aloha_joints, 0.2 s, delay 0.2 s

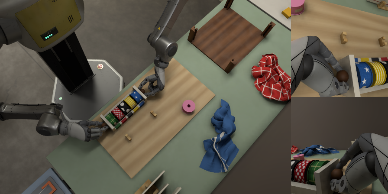R joints -7 39 -34 124 5 -12 64, 492 -125 57, 31 78 -55, 87 1 50, 12, tips 15 30 134, 16 70 136, 7 47 80, -11 43 71. L joints 67 70 -106 126 37 -16 129, 494 121 54, -34 -77 -55, -85 0 53, 12, tips 15 -31 135, 16 -70 136, 7 -47 80, -11 -43 71. Torso joints 762. Base. Camera 798 -164 1093, -25 24 -94, 69 72 0
[1.170, 1.223, -1.849, 2.191, 0.639, -0.276, 2.258, 0.11, 0.015, -0.031, 0.135, 0.016, -0.070, 0.136, 0.007, -0.047, 0.080, -0.011, -0.043, 0.071, -0.123, 0.685, -0.597, 2.162, 0.093, -0.204, 1.125, 0.12, 0.015, 0.030, 0.134, 0.016, 0.070, 0.136, 0.007, 0.047, 0.080, -0.011, 0.043, 0.071, 0.762, 0.000, 0.000, 0.000]

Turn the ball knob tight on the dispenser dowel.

[0.753, 1.231, -1.477, 2.217, 0.111, -0.409, 2.337, 0.00, 0.017, -0.054, 0.127, 0.021, -0.046, 0.127, 0.007, -0.047, 0.076, -0.011, -0.043, 0.068, 0.015, 0.820, -0.656, 2.265, 0.293, -0.526, 1.313, 0.00, 0.017, 0.052, 0.127, 0.020, 0.047, 0.127, 0.007, 0.047, 0.076, -0.011, 0.043, 0.068, 0.760, 0.000, 0.000, 0.000]
